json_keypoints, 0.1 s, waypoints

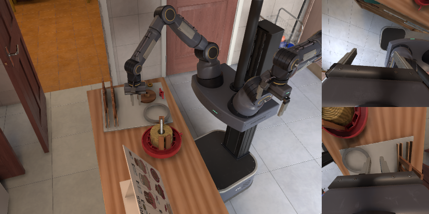R 539 -176 160, 4 9 -99, 90 -43 0, 25. L 180 360 404, 0 0 -100, 0 -100 0, 110. Base. Camera 1014 874 1233, -37 -62 -69, -85 52 0
{"right": {"points": [533.6, -186.5, 279.9, 518.4, -165.8, 160.5, 559.3, -185.5, 160.5]}, "left": {"points": [179.8, 360.2, 524.3, 180.2, 294.6, 404.6, 180.3, 424.6, 404.0]}, "base": [0.0, 0.0, 0.000]}

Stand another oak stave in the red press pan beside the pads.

{"right": {"points": [602.7, -259.3, 271.0, 585.4, -243.3, 151.2, 627.0, -261.2, 151.4]}, "left": {"points": [180.6, 359.9, 524.2, 180.5, 294.9, 404.2, 180.5, 424.9, 404.2]}, "base": [0.7, 0.5, 0.000]}
